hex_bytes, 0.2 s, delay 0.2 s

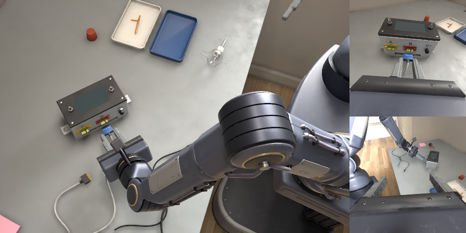R 225 650 578, -54 43 -72, -81 -4 58, 110. L -116 877 339, -44 50 74, 86 0 51, 23. Camera 922, 4 91 41, 100 -5 0

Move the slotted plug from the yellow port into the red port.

8008008018008008000008157FD821800800800FFC
